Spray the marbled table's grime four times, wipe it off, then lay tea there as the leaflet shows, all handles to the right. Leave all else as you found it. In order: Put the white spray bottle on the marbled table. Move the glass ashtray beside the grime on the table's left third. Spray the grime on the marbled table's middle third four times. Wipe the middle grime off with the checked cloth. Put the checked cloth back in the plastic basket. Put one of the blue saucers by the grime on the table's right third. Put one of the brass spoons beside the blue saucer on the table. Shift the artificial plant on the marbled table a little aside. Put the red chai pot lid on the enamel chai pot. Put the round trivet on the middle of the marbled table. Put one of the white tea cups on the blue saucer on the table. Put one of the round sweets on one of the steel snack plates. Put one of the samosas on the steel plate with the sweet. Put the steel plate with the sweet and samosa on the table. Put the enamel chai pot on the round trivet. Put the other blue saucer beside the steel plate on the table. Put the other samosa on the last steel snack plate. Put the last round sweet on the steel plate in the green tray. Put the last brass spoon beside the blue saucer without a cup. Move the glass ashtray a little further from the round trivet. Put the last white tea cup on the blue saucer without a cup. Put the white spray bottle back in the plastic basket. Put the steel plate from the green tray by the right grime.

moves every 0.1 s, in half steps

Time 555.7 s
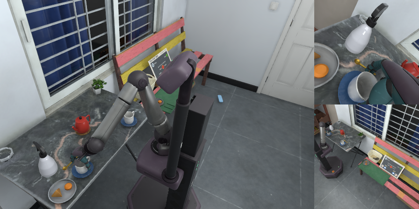C539 R415748419500600500412500547085t515496624i524596625m506596626r490541560l478540554e486638458

R502484500t500501500r500500506l500499504
R502458502l501499504
R502424502500496502500t500501500l500500503
R504398501500484502500r500500502
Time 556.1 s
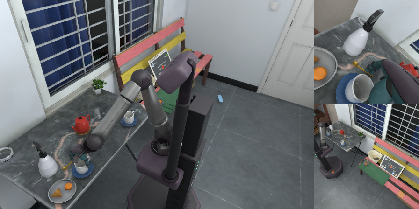C539 R414743419500600500411500547084t515497624i524596626m506596626r490541565l479539559e490637458

R504386501500472500500l500500501
R504388501500460500500
R500394500500454500500
R498402500500450502500
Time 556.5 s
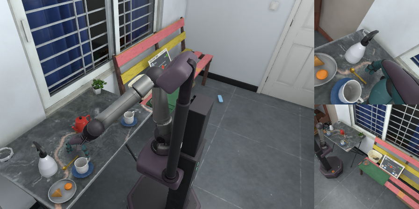C539 R415724419500600500404500527083t515498624i524596626m506596626r490540566l478539559e506632458

R492410500500448502500
R482418500500448502500
R469430499502446500500e511500515
R457438499502446500500
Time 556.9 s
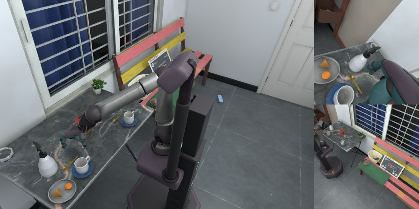C539 R411712418500600500400500499083t515498624i524596626m506596626r490540566l478539559e515630457

R447448499500446500500
R441454497500448502500
R435462498500448502500
R431466497500448500500
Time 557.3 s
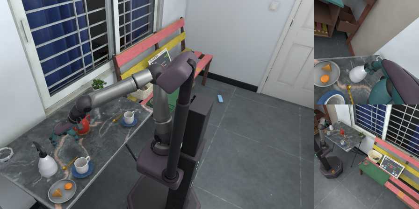C539 R402705418500600500404500470083t515498624i524596626m506596626r490540566l478539559e506633466

R427470496500448500500
R423472497498448500500
R421476497498448502500
R417478496498448502500
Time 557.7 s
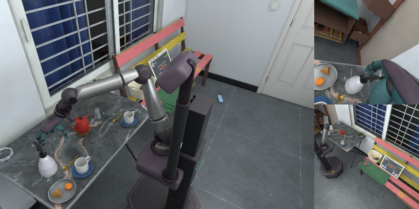C539 R389700417500600500417500445083t515498624i524596626m506596626r490540566l478539559e489641478

R415482496500448502500
R413484495500450500500
R419488495500454500500
R431490497500460500500
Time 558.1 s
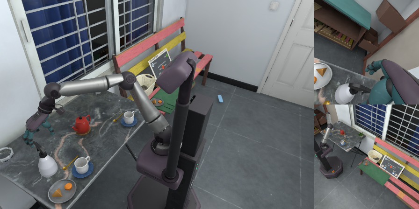C539 R376698416500600500435500424083t515498624i524596626m506596626r490540566l478539559e470654482

R451494498500470500500
R473496500
hold
R498498502500498502500
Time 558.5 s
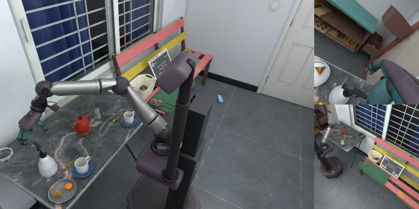C539 R371697416500600500443500418083t515498624i524596626m506596626r490540566l478539559e462661479

hold
R502498500
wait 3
R504496499
hold
hold
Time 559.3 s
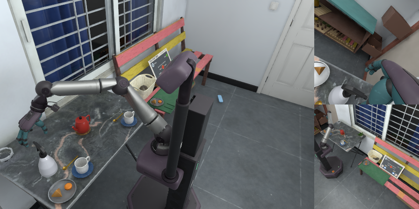C539 R371697416500600500443500418083t515498624i524596626m506596626r490540566l478539559e462661479

hold
hold
R504524501t500513500i500489500m500489500e495510511
R506550501e496514520
R508574502t500512500i500489500m500489500e496518528
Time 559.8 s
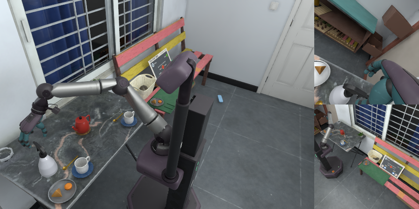C539 R371702416500600500443500418063t515508624i524586626m506587626r490540566l478539559e462662480

R508582502t500511500i500489500m500488500
R506574501t500511500i500488500m500488500
R504560501t500499500i499500500m500499500
R503538503t500507499i499497499m500496499r500500499l500500499
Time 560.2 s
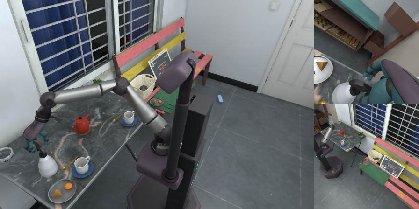C539 R371713416500600500442500418047t515516624i524578626m506578626r490540566l478539559e461664484

Rt500502500i500496500m500496500r500499500l501500500
Ri500495500
Ri500499500m500499500r500500501l500500501
Rt501512498i500495499m500494498r500501499l500500499
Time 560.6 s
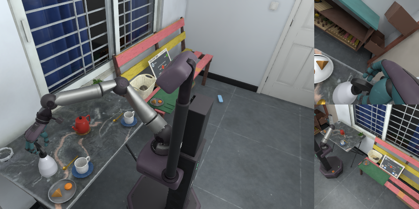C539 R371715416500600500443500418039t515519624i523574625m506573625r490540566l479539560e461664485

R502498500t500502500i500499500m500499500r500501500l500500501
Rt500505499i500496499m500496499r500500499l500500499
Rt499501501i500496501m500497501r500500501l500500501
Ri500496500m500496500
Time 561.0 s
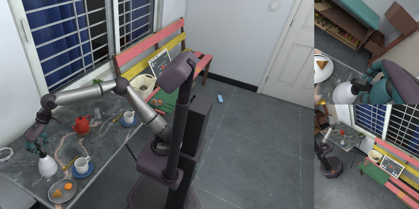C539 R371715416500600500443500418029t515525624i523570625m506569625r490540565l479539559e461664484

Rt500502501i500497501m500496501
Rt500504500i500495500m500495500
Rt500505500i500495500m500495500
Rt500505500i500494500m500495500
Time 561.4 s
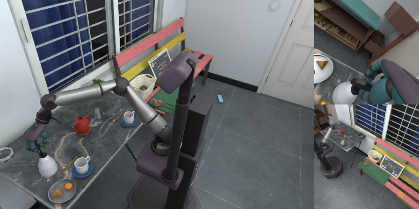C539 R371715416500600500443500418018t515530624i524564626m506563625r490540566l479539560e461664484

Rt500504500i500494500m500495500
Rt500504500i500494500m500495500
Rt500505500i500494500m500494500
Rt500503500i500499500m500499500
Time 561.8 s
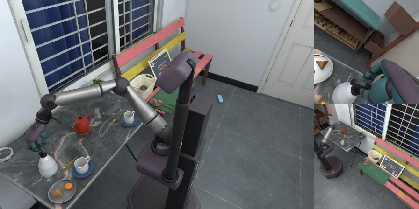C539 R371715416500600500443500418011t515533625i524559626m506559626r490540566l479539560e461664484

Rt501511496i499494497m500495497r500500499l500500499
Rt502521491i498490495m499491494r500500497l501500497
Rt503528488i497485494m499486493
R504496501m499487494r500500497
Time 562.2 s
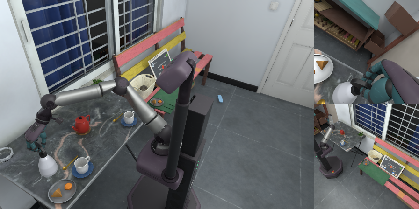C539 R371715416500600500443500418008t515535624i523558625m506558625r490540564l479539557e461665484

R504486501t503526489r500500497l501500497
R504474501
R502448500r500500497
R502424500r500500497l500500498
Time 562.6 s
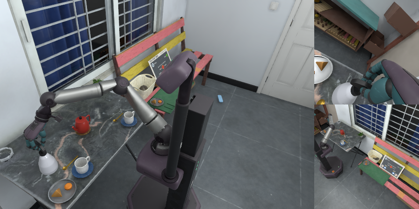C539 R371712416500600500442500418007t515535624i523558625m506558625r491540561l480539555e462664484

R502398498
R502380500r499501497l500501498
R504372501
R504374501
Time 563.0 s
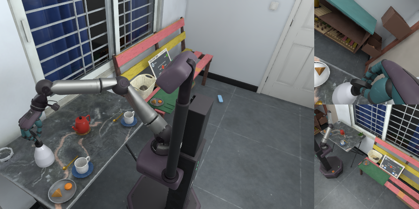C539 R371696416500600500442500418007t515535624i523558625m506558625r490541558l479540553e463660479

R504392501r500501498l500501499
R504414501
R506444501
Rr500502499l500501499
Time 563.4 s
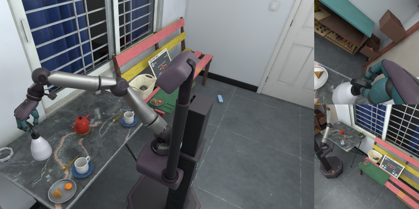C539 R371681416500600500443500418007t515535624i523558625m506558625r490542556l479541552e462658473

hold
hold
hold
R502496500
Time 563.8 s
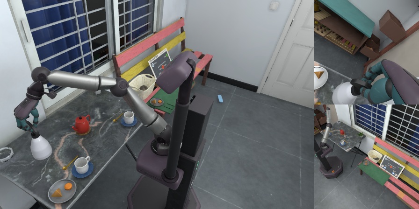C539 R371680416500600500443500418007t515535624i523558625m506558625r490543556l478542551e462658472

hold
hold
hold
B500498500
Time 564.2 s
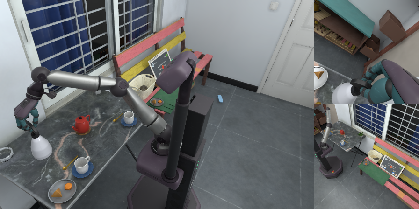C539 R371680416500600500443500418007t515535624i523558625m506558625r490543556l478542551e462658472

B499494500
B498487500
B497481500
B496475500
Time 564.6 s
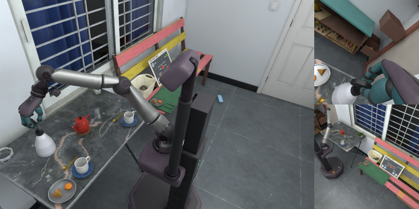C539 R375680421500600500442500418007t515535624i523558625m506558625r490543556l478542551e465658476

B496470500
B495465500
B494460500
B493455500
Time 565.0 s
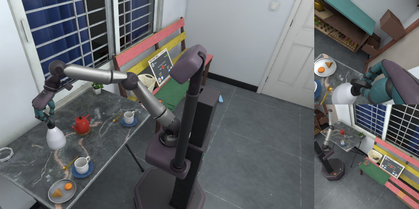C539 R384680434500600500443500418007t515535624i523558625m506558625r490543556l478542551e473658488

B492450500
B492446500
B492442500
B491439500
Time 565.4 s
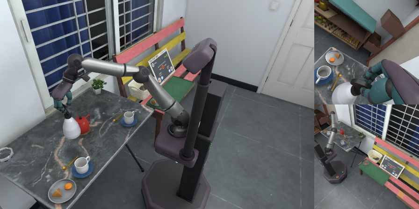C539 R399680453500600500443500418007t515535624i523558625m506558625r490543556l478542551e487658507

B490436500
B490434500
B490431500
B489429500
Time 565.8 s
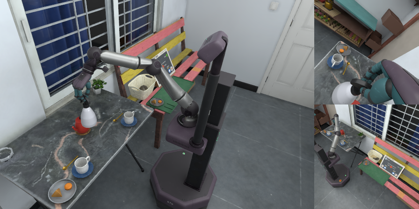C539 R414680474500600500443500418007t515535624i523558625m506558625r490543556l478542551e504658530

B489428500
B489427500
B489427500
B489427500
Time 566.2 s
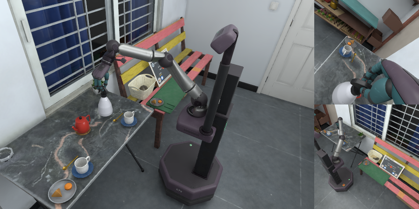C539 R435680503500600500443500418007t515535624i523558625m506558625r490543556l478542551e523658556

B489428500
B489429500
B490430500
B490432500
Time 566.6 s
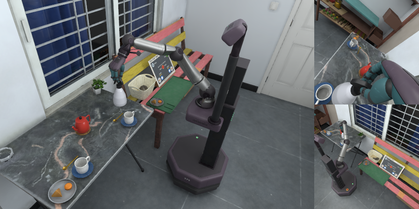C539 R451680525500600500443500418007t515535624i523558625m506558625r490543556l478542551e542658581

B490434500
B490437499
B491441500
B492445500
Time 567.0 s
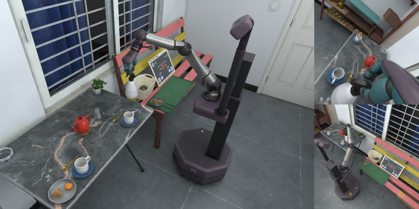C539 R470680550500600500443500418007t515535624i523558626m506558625r490543556l478542551e558658604

Rt502525489m499487493 B493448500
B493452500
B493457500
B494463500
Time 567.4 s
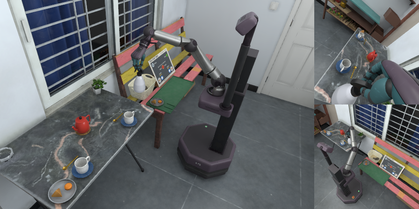C539 R482680567500600500442500418007t515535624i523558626m506558625r490543556l478542551e571658621

B495468500
B496473500
B497478500
B498484500
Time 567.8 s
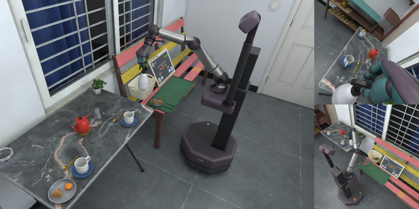C539 R488680575500600500442500418007t515535624i523558626m505558625r490543556l478542551e578658631

B498490500
hold
hold
hold
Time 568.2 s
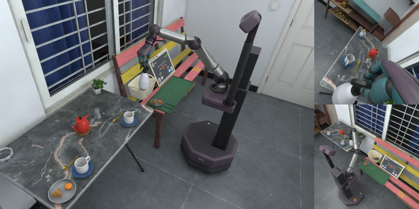C539 R489680577500600500442500418007t515535624i523558625m505558625r490543556l478542551e579658633

hold
hold
hold
hold
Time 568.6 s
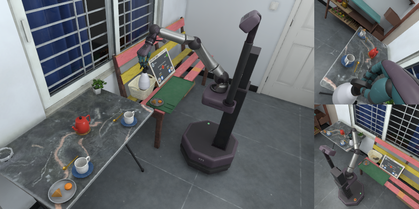C539 R489680577500600500442500418007t515535624i523558625m505558625r490543556l478542551e580658633

hold
hold
hold
hold
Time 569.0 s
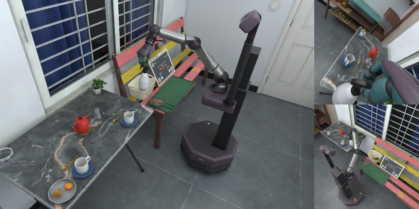C539 R489680577500600500442500418007t515535624i523558625m505558625r490543556l478542551e580658633

hold
hold
hold
R498506526500504500500
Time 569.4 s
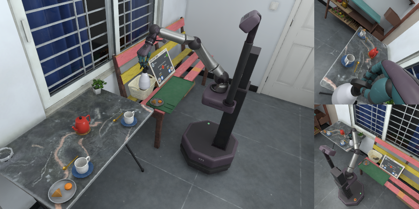C539 R489680577500600500442500418007t515535624i523558626m505558625r490543556l478542551e580658633

R494514554500510500500
R489526590500518500500
R485534614500522500500
R482540627500524500500
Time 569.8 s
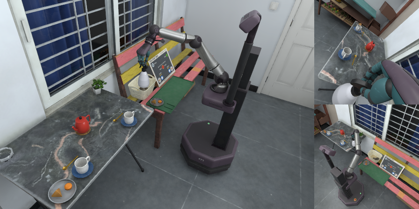C539 R487685590500600500435500424007t515535624i523558625m505558625r490543556l478542551e582658639

R481544633500526500500
R481546635500526500500
R482546639500528500500
R482544639500526500500e517520555
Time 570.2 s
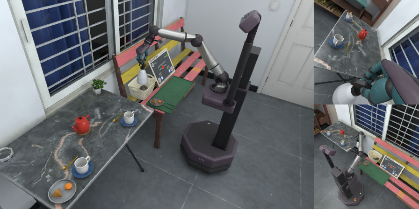C539 R483692612500600500425500434007t515535624i523558625m505558625r490543556l478542551e586659648

R482544639502526502500e513522552
R480544637502526500500
R480544637502528500500
R480544637500528500500
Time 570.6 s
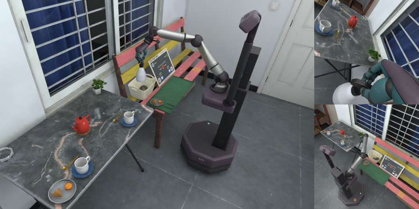C539 R480700633500600500416500445007t515535624i523558625m505558625r490543556l478542551e588662656

R482546637500528500500
R482550637500528500500
R481554633502528502500
R482564629502528502500
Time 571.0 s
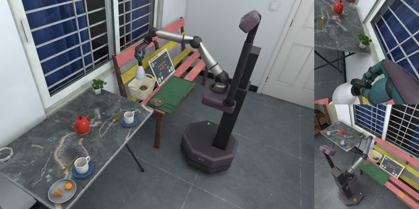C539 R477707652500600500410500457007t515535624i523558625m505558625r490543556l478542551e588667661

R484574621502530500500t501525490
R484588611500530500500
R486600601500532500500e491550533
R489612588500532500500
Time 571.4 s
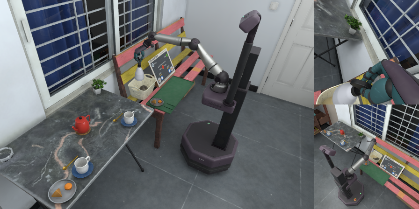C539 R474720670500600500404500472007t514535624i523557625m505558625r490543556l478542551e587674666

R490620574502532500500
R493628558502532500500
R495634544502532500500
R498638528500530502500
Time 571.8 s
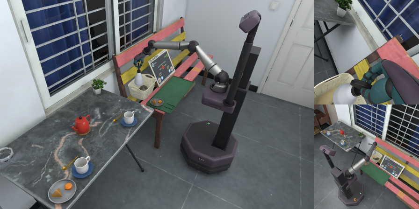C539 R472743681501600500400501492007t514535624i523557625m505558625r490543556l478542551e586680670

R500634518502528502500
R502618509500524502500
R503594503502518500500
R502560500
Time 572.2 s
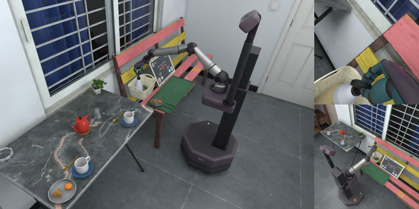C539 R472760683500600500400500504007t514535624i523557625m505558625r490543556l478542551e584684671

Rt503526489
hold
hold
hold
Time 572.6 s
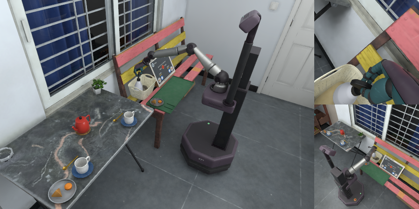C539 R472764683500600501400500506007t514535624i523557625m505558625r490543556l478542551e583685670

hold
hold
hold
hold
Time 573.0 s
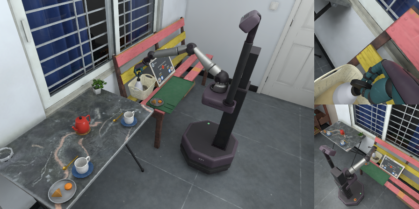C539 R472765683500600501400500506007t514535624i523557625m505558625r490543556l478542551e583685670

hold
hold
hold
R495512493498502502500
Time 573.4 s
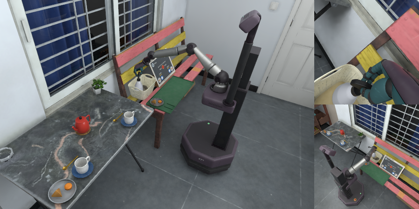C539 R472764683500600501400500506007t514535624i523557625m505558625r490543556l478542551e583685670

R490528488e487526501
R488540487
R492544490
R497538495
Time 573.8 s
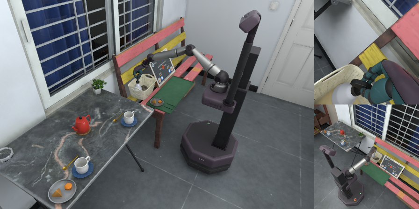C539 R470771681500600499400500506007t514535624i523557625m505558625r490543556l478542551e581689670

R501532496
hold
hold
hold
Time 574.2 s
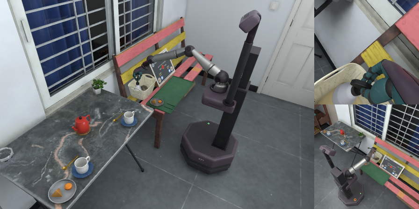C539 R470774681500600499400500506007t514535624i523557625m505558625r490543556l478542551e580691670

R502500500
R502498500
hold
Rt504526489m500488494
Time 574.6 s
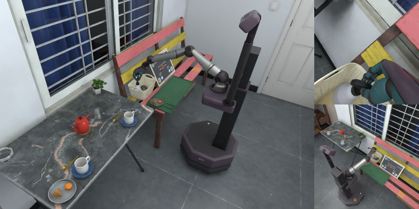C539 R470774681500600500400500506007t514535624i523557625m505558625r490543556l478542551e580692670

R502498500t504524491i498488495m500489495
Rt502511497i499494498m500495498
Rt499500500i500501500m499500500
Rt499498500i500503500m499503500
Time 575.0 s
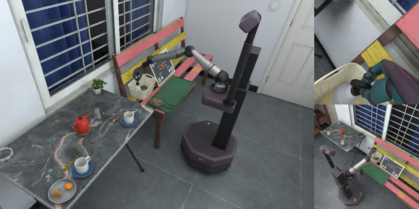C539 R470775681500600500400500506010t514533625i523558626m506559626r490543556l478542551e580692670

Rt500496500i500505500m499505500
Rt500488499i500513499m500513499r500499502l500499501
Rt501487500i500513500m501513500r500498506l501498505
Rt501491500m501509500r500498504l500499504
